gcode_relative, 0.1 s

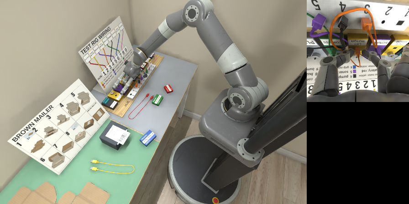R 749 70 857, 39 21 -90, -28 95 10, 20, tips 0 -22 176, 30 125 157, 0 20 178, -30 125 157. Base. Camera 64 595 1777, 37 -44 -82, -76 -65 0

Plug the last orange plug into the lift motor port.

G91 G1 X0.2 Y0.1 Z2.9 A0.0 B0.0 C0.0 S23.8
